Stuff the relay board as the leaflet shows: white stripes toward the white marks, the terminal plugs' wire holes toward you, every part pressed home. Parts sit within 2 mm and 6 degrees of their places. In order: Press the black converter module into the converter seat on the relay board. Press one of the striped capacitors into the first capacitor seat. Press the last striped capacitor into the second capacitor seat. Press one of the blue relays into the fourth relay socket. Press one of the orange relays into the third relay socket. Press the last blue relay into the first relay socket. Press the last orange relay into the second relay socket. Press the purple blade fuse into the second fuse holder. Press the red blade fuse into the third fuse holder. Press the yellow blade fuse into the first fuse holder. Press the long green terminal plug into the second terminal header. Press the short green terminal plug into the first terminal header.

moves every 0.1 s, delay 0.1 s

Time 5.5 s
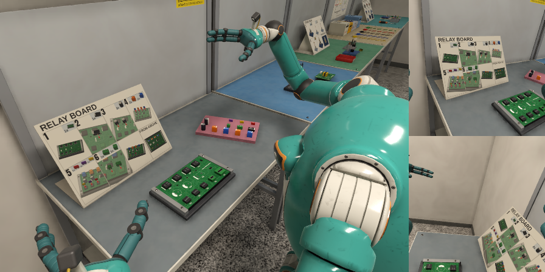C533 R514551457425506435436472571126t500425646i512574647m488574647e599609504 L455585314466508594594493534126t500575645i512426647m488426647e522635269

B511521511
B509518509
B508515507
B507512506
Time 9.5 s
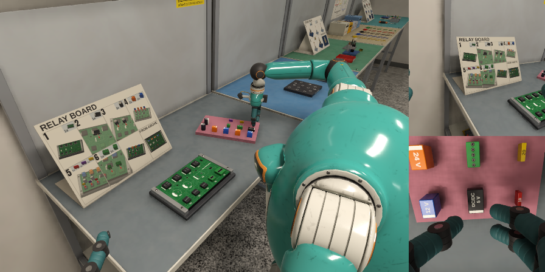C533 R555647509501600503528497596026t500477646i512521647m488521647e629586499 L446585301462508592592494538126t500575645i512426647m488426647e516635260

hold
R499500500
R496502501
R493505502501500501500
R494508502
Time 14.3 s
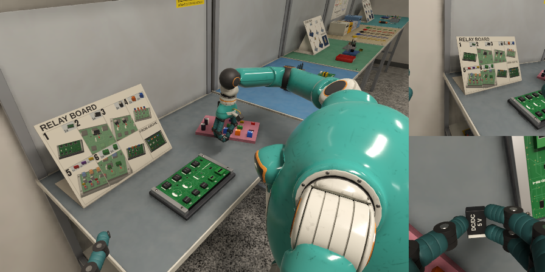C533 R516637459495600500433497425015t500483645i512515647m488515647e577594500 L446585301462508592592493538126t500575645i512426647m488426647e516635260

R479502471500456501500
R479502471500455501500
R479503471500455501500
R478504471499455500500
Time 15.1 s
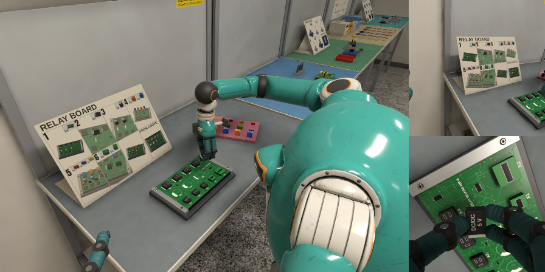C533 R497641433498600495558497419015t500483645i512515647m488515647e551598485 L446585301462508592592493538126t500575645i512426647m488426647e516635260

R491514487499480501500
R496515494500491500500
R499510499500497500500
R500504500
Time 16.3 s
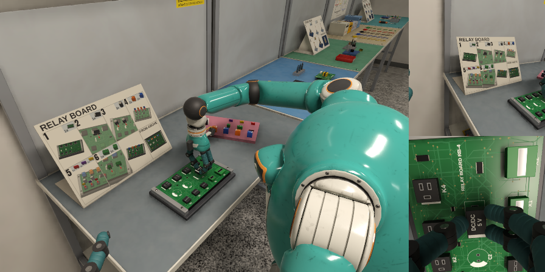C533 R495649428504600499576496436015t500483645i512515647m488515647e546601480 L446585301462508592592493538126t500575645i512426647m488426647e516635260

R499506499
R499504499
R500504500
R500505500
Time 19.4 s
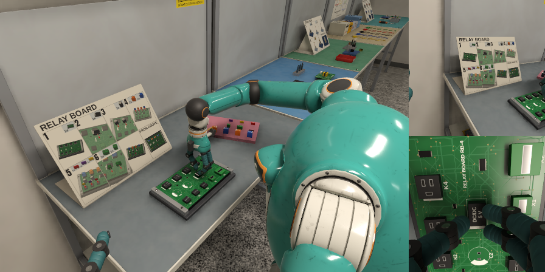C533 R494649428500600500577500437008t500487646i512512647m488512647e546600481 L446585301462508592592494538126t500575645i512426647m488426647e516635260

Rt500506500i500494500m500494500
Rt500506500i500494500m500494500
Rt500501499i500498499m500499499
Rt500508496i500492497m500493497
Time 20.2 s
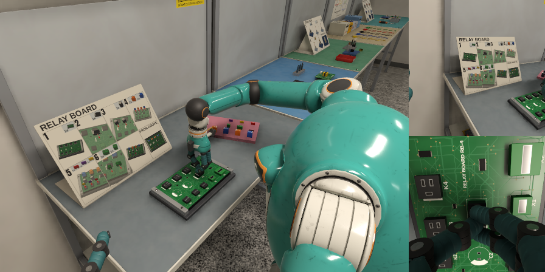C533 R494649428500600500577500437000t500500642i512500645m488500645e546600481 L446585301462508592592494538126t500575645i512426647m488426647e516635260

R500503500t500520486i500482490m500482490
R500506500t500521486
R501510499
R502511498t500520487i500483490m500483490
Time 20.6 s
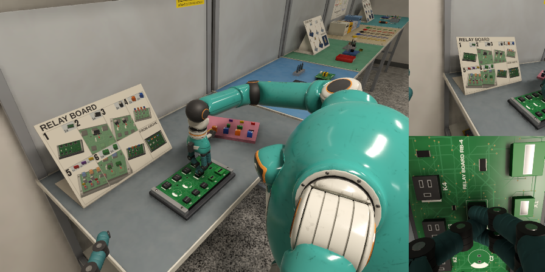C533 R494651428500600500577500437000t500500642i512500645m488500644e547601480 L446585301462508592592494538126t500575645i512426647m488426647e516635260

R502509499
Rt500521485i500483490m500483490
Rt500522485i500482490
Rm500482490
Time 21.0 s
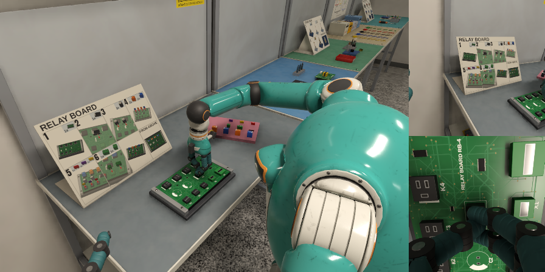C533 R494651427499600500577501437000t500500642i512499644m488499643e547602480 L446585301462508592592493538126t500575645i512426647m488426647e516635260

R501506500
R501497500
R500486504500501500500i500483490m500484490
R500477516500504500500t500511492i500492495m500493495
R501477529500507500500t500491501i500510501m500510501
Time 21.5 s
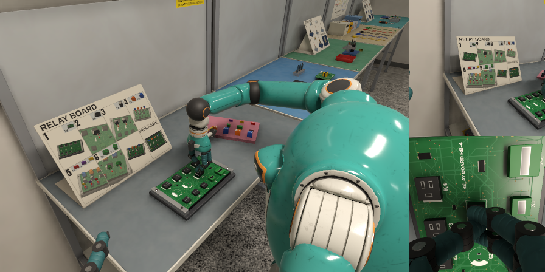C533 R495646430500600500576500435000t500500642i512499644m488499644e548599482 L446585301462508592592494538126t500575645i512426647m488426647e516635260

R501482544499510500500t500477503i500522502m500520502
R501486555499512499500t500477504i500521502m500521503
R502489560499513499500i500517502m500517502
R502492561500513500500
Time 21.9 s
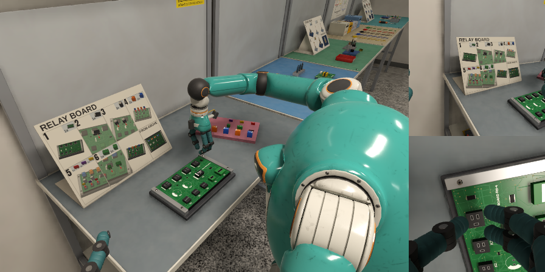C533 R495639453500600499563499423024t500478645i512520646m488519646e558594491 L446585301462508592592494538126t500575645i512426647m488426647e516635260

R502496562500513499500
R502498562500513499500
R502501562500514500500
R502503561500514500500
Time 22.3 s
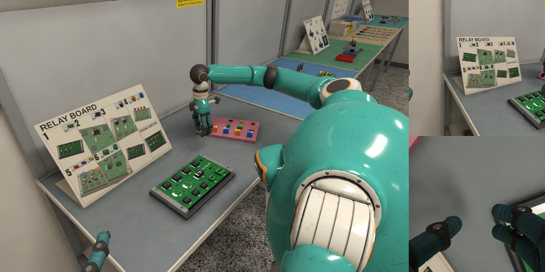C533 R496638480500600498546498411030t500476646i512523646m488523646e568591497 L446585301462508592592494538126t500575645i512426647m488426647e516635260

R501505560500513499500
R501508559500513499500
R501512551500511500500
R502516539501509500500
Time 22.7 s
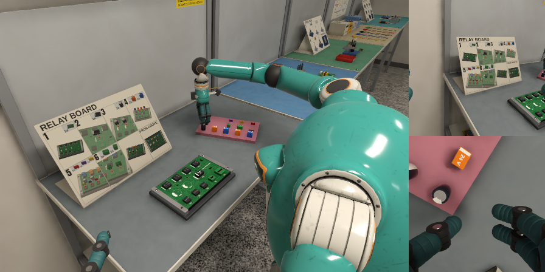C533 R497641505501600496529496404030t500476646i512523647m488523646e570590498 L446585301462508592592494538126t500575645i512426647m488426647e516635260

R501517523501505500500
R500516510501502500500
R500509503
hold
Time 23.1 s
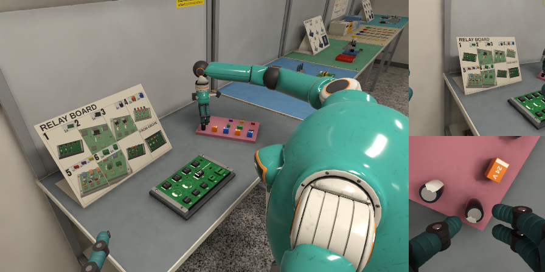C533 R497647512501600497524497403030t500476646i512523647m488523646e569593497 L446585301462508592592493538126t500575645i512426647m488426647e516635260

R500500500
hold
R500501500e500497500
R500505500e499499500
R500509501499499500500e499503499
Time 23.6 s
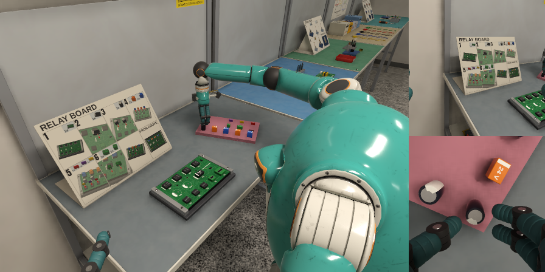C533 R497647512501600497524497403030t500476646i512523647m488523646e569592497 L446585301462508592592494538126t500575645i512426647m488426647e516635260

R500514501e499506499
R499512500
R500510500
R500507500
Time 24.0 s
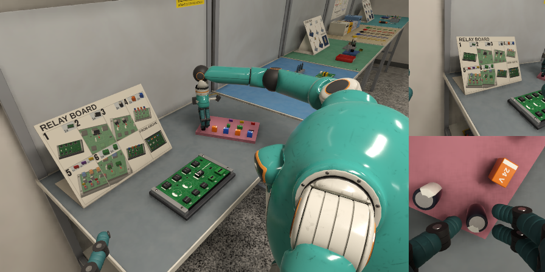C533 R497653512501600496525496403030t500476646i512523647m488523646e569594497 L446585301462508592592493538126t500575645i512426647m488426647e516635260

hold
R500502500
Rt500504500i500496500m500497500
Rt500505500i500495500m500496500
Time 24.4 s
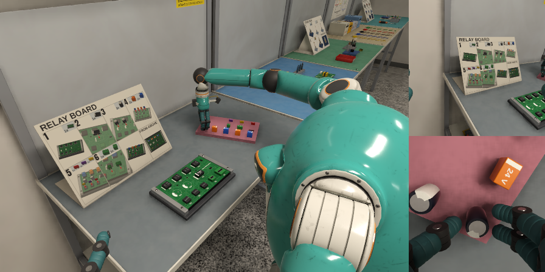C533 R497654512501600496525496403028t500477646i512522646m488522646e569595496 L446585301462508592592494538126t500575645i512426647m488426647e516635260

Rt500505500m500496500
Rt500505500i500495500m500496500
Rt500505500i500495500m500496500
Rt500505500i500495500m500496500
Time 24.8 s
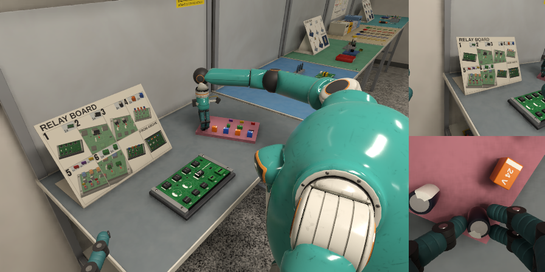C533 R497654512501600496525496403017t500483646i512516647m488517646e569595496 L446585301462508592592494538126t500575645i512426647m488426647e516635260

Rt500501500i500498500m500496500
Ri500500499m500496501
Rt500505498i500496499m500498499
Rt500512495i500492497m500495497
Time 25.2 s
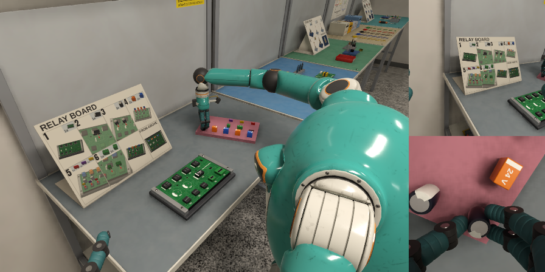C533 R497654512501600496525496403015t500483646i512516647m488515647e569595496 L446585301462508592592493538126t500575645i512426647m488426647e516635260

Rt500513495i500491497m500494497
R500498500m500493497
R500496500i500491497
R500493499
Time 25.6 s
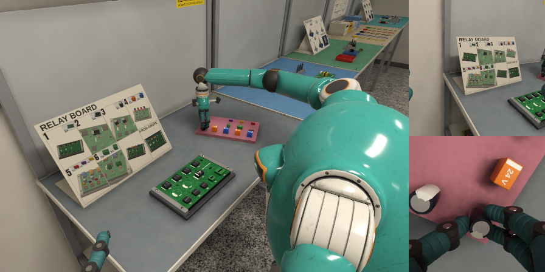C533 R497653512501600496525496403012t500486645i512515647m488515646e569595496 L446585301462508592592494538126t500575645i512426647m488426647e516635260

R500490499m500492497
R500488500i500490497
R500489500
R500493500
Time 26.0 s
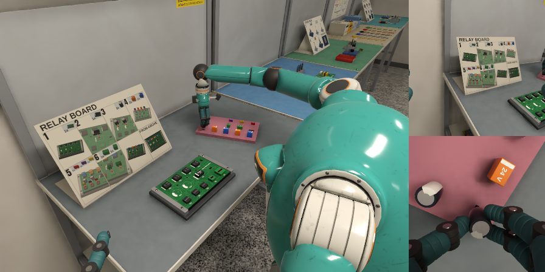C533 R497649512501600496525496403012t500486645i512515647m488515646e569593497 L446585301462508592592494538126t500575645i512426647m488426647e516635260

Rt500511495
hold
hold
R499494497500499500500t500513495i500489496m500490497
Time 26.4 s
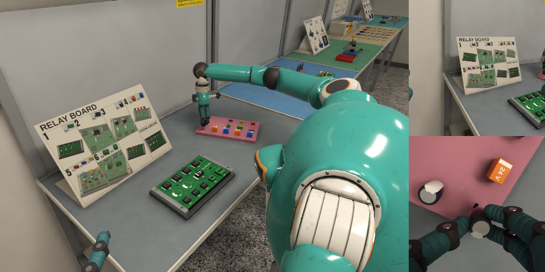C533 R497648512501600496525496403012t500486645i512515647m488515646e569592497 L446585301462508592592493538126t500575645i512426647m488426647e516635260

R498489492500498500500i500488495m500490496
R495485479500494500500t500514494
R493484465500489500500m500490496
R489484451499484500500
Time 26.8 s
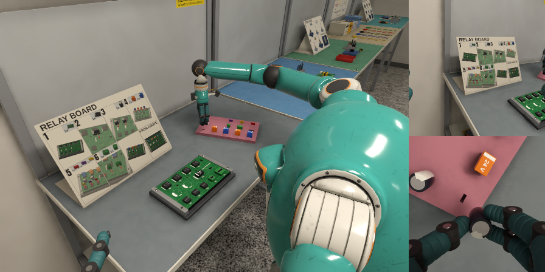C533 R495642503501600497534496406012t500486645i512514646m488515646e568591497 L446585301462508592592494538126t500575645i512426647m488426647e516635260

R487487441499481499500
R486490436499480499500t500515493i500488495m500489496
R486493435499480500500e477499488
R486495434499480500500
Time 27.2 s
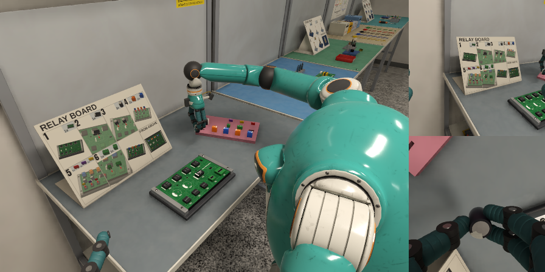C533 R489637476503600497560496420011t500486645i512514646m488515646e560591493 L446585301462508592592493538126t500575645i512426647m488426647e516635260

R486496434499479499500
R486498434498479499500
R486500434499479499500
R486502434499480500500e467493470
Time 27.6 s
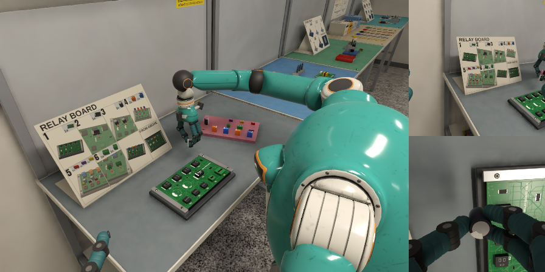C533 R483637447505600497582494443011t500486645i512514646m488515646e546592482 L446585301462508592592493538126t500575645i512426647m488426647e516635260

R486503434499480500500e467489467
R487505435499480500500e468495462
R488510437499480499500e470503458
R488512446499483500500e475504461
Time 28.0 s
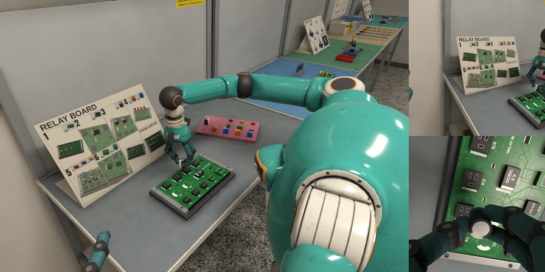C533 R478639418507600498595493471011t500486645i512514646m488515646e532589466 L446585301462508592592493538126t500575645i512426647m488426647e516635260

R491516457499487500500
R495517475500492500500
R498515490
R500510498
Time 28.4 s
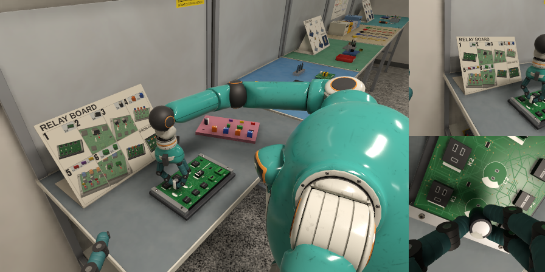C533 R475646405508600499598492483011t500486645i512514646m488515646e526592455 L446585301462508592592493538126t500575645i512426647m488426647e516635260

R500503500499500501500
hold
R500500501500500500500
hold
R500502501501498500500
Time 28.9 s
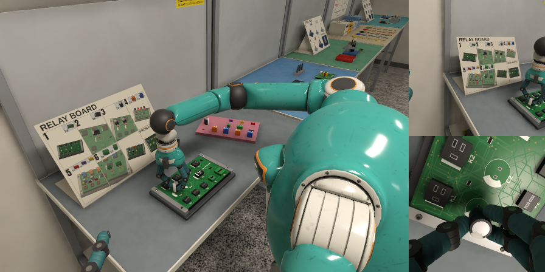C533 R475647406507600499598493484011t500486645i512514646m488515646e527593456 L446585301462508592592494538126t500575645i512426647m488426647e516635260

R501503501
R501503500500498500500
R500504500500499500500
R500504500
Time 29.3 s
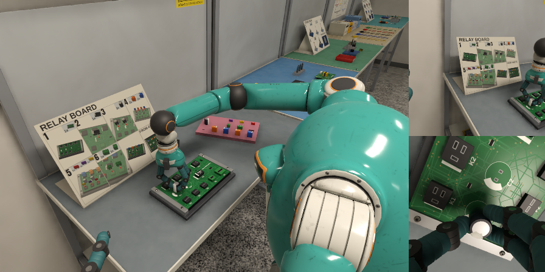C533 R475648406507600499599493486011t500486645i512514646m488515646e527594456 L446585301462508592592494538126t500575645i512426647m488426647e516635260

R500504499
R500504500
R500505500
R500506500
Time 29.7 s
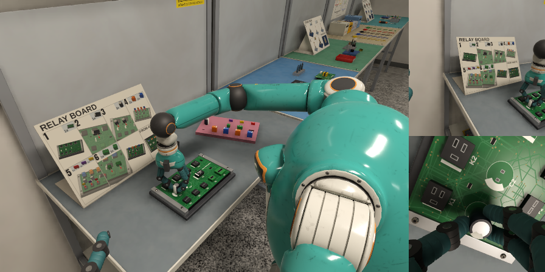C533 R475650406507600500599493486011t500486645i512514646m488515646e527594456 L446585301462508592592494538126t500575645i512426647m488426647e516635260

R500508500
R500508500
R500508500
Rt500514494i500487495m500488495
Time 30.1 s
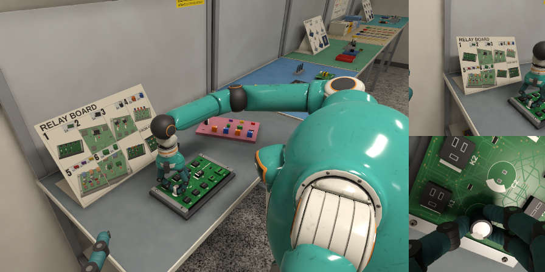C533 R475651406507600499599493486011t500487644i512515646m488515646e527595455 L446585301462508592592494538126t500575645i512426647m488426647e516635260

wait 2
R500503500
R500501500t500510497i500490497m500491497
R500501500t500503499i500497499m500497499
Rt500499500i500501500m500501500
R500501500t500498500i500502500m500502500
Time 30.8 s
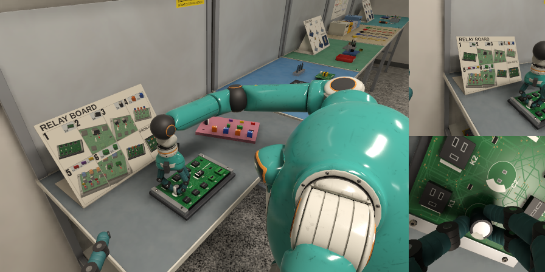C533 R475651406507600500599493486013t500485645i512516646m488516646e527595455 L446585301462508592592493538126t500575645i512426647m488426647e516635260

Rt500498500i500502500m500502500
Ri500502500m500502500
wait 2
R500499500
R500493500t500498500m500499500
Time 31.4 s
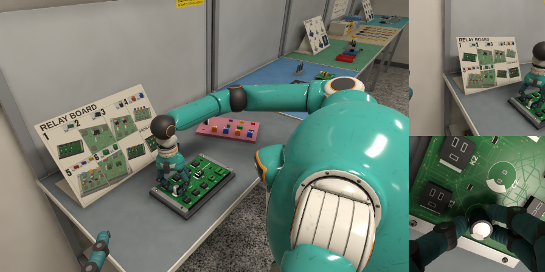C533 R475651406507600500599493486018t500483645i512518646m488519646e527595455 L446585301462508592592494538126t500575645i512426647m488426647e516635260

R500486501t500497500i500501500m500500501
R501480504500502500500
R502477509501505500500t500495500i500504500m500504500
R504479522501512501500t500495500i500504500m500504500
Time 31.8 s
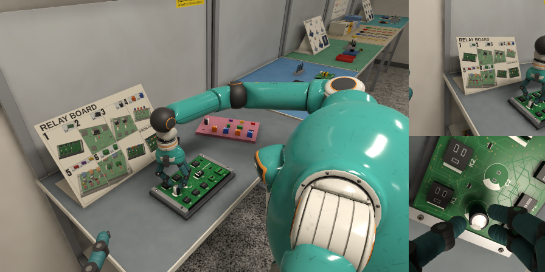C533 R475643408507600500598493483022t500480645i512519646m488519647e527591457 L446585301462508592592494538126t500575645i512426647m488426647e516635260

R508484537501520501500
R511488551501527500500
R513490560501531501500
R514494563502533501500e532495540
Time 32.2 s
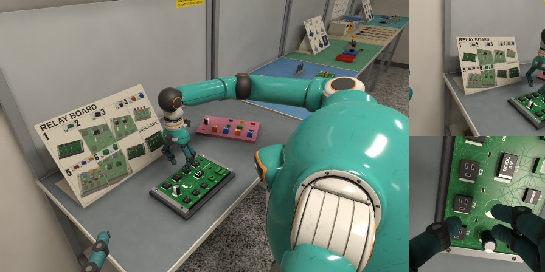C533 R480637428504600499585496447029t500476645i512522646m488522647e537589473 L446585301462508592592494538126t500575645i512426647m488426647e516635260

R514496563502534500500
R514496563501534500500
R514498564501534501500
R514500564501534501500
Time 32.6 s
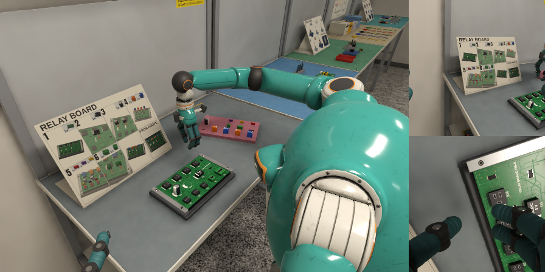C533 R486635456503600498547497412029t500476645i512522646m488522647e552588488 L446585301462508592592493538126t500575645i512426647m488426647e516635260

R514501564501534500500
R513501564501534500500
R513502564501534501500e527495515
R514505563501534501500e524495512
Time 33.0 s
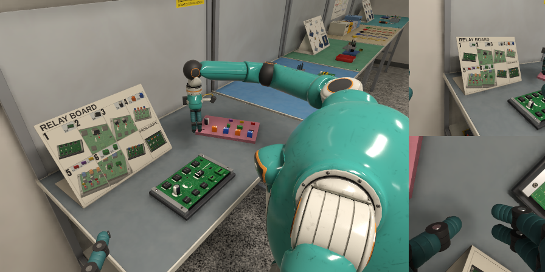C533 R492636485501600498496498400029t500476645i512522646m488522647e565587496 L446585301462508592592493538126t500575645i512426647m488426647e516635260

R514506563501534501500
R514507563501534501500
R513510561500533500500
R511513553500529500500
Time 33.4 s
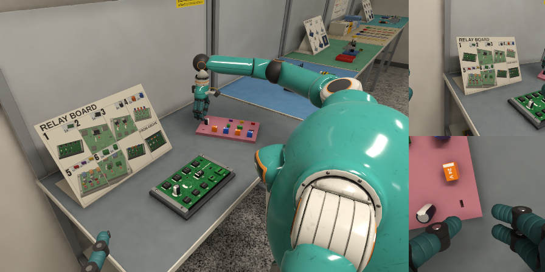C533 R498639512499600497447497415029t500476645i512522646m488522647e571587498 L446585301462508592592494538126t500575645i512426647m488426647e516635260

R510516543500523500500
R506517527501514501500
R502516512501507501500
R501509504
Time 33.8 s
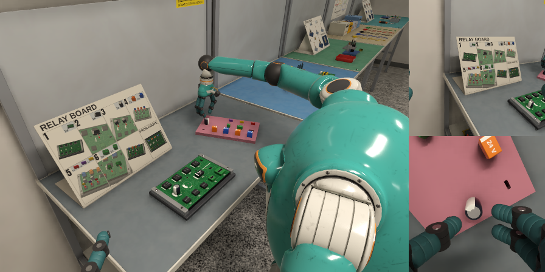C533 R500646525497600497428496431029t500476645i512522646m488522647e571589498 L446585301462508592592494538126t500575645i512426647m488426647e516635260

R500503501
hold
hold
R500505498
R501511497500500499500
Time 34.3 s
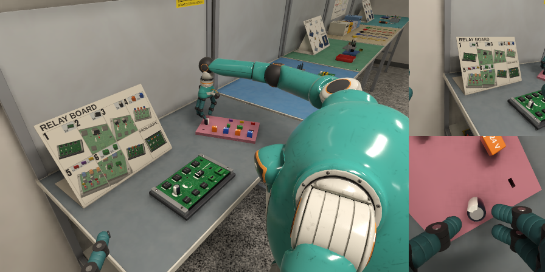C533 R500647526497600498428497431029t500476645i512522646m488522647e571590498 L446585301462508592592494538126t500575645i512426647m488426647e516635260

R501514498
R500513500
R500511500
R500508500
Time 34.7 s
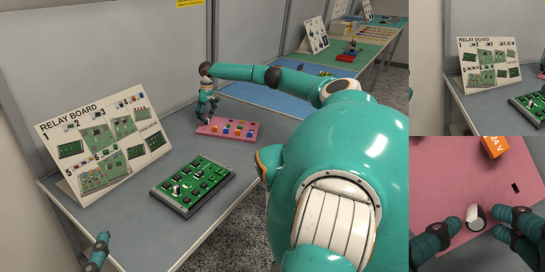C533 R501652525498600498428497431029t500476645i512522646m488522647e571593497 L446585301462508592592493538126t500575645i512426647m488426647e516635260

R500504500
hold
Rt500503500i500496500m500496500
Rt500504500m500495500
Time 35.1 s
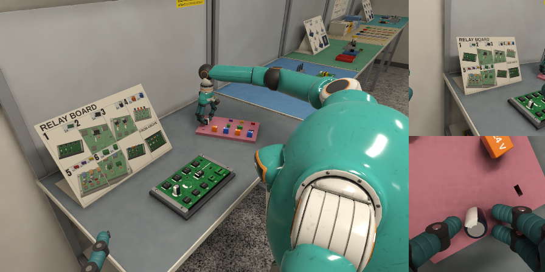C533 R501654525498600498428497431028t500477645i512522646m488522647e571593497 L446585301462508592592494538126t500575645i512426647m488426647e516635260

Ri500496500m500495500
Rt500504500i500496500m500495500
Rt500504500i500496500m500495500
Rt500504500i500496500m500495500
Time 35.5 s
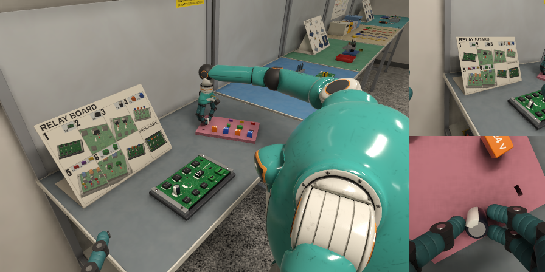C533 R501654525498600498428497431018t500481645i512517646m488516647e571593497 L446585301462508592592494538126t500575645i512426647m488426647e516635260

Rt500501500i500496500m500495500
Rt500499500i500496500m500500499
Ri500496500m500500499
R500499500i500495500
